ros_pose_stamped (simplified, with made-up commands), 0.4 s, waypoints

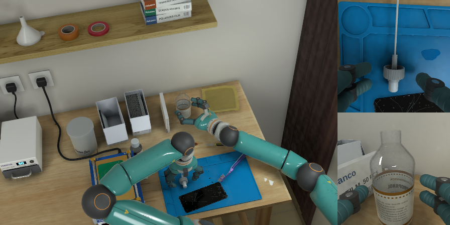R 704 362 58, 65 75 -15, 75 -66 0, 65, tips 0 -41 146, 12 41 147, -12 41 147. L 395 329 31, 13 5 -99, 35 -94 0, 55, tips 0 37 145, 12 -36 147, -12 -36 147. Camera -478 150 1315, 67 16 -73, 16 -98 -7
right_pose: {position: {x: 0.7039, y: 0.3621, z: 0.0575}, orientation: {x: -0.689, y: -0.315, z: -0.594, w: 0.269}}
right_gripper: {position: 0.0645}
right_thumb: {thumb_x: 0.0000, thumb_y: -0.0408, thumb_z: 0.1456}
right_index: {index_x: 0.0115, index_y: 0.0408, index_z: 0.1468}
right_middle: {middle_x: -0.0115, middle_y: 0.0408, middle_z: 0.1468}
left_pose: {position: {x: 0.3948, y: 0.3295, z: 0.0314}, orientation: {x: -0.982, y: -0.176, z: -0.068, w: 0.013}}
left_gripper: {position: 0.0554}
left_thumb: {thumb_x: 0.0000, thumb_y: 0.0368, thumb_z: 0.1453}
left_index: {index_x: 0.0115, index_y: -0.0357, index_z: 0.1465}
left_middle: {middle_x: -0.0115, middle_y: -0.0357, middle_z: 0.1465}

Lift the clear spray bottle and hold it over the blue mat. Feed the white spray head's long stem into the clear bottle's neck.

right_pose: {position: {x: 0.7099, y: 0.3687, z: 0.0563}, orientation: {x: -0.690, y: -0.315, z: -0.594, w: 0.269}}
right_gripper: {position: 0.0740}
right_thumb: {thumb_x: 0.0000, thumb_y: -0.0460, thumb_z: 0.1456}
right_index: {index_x: 0.0115, index_y: 0.0452, index_z: 0.1466}
right_middle: {middle_x: -0.0115, middle_y: 0.0452, middle_z: 0.1466}
left_pose: {position: {x: 0.3952, y: 0.3294, z: 0.0262}, orientation: {x: -0.982, y: -0.175, z: -0.069, w: 0.012}}
left_gripper: {position: 0.0560}
left_thumb: {thumb_x: 0.0000, thumb_y: 0.0371, thumb_z: 0.1453}
left_index: {index_x: 0.0115, index_y: -0.0362, index_z: 0.1461}
left_middle: {middle_x: -0.0115, middle_y: -0.0362, middle_z: 0.1461}
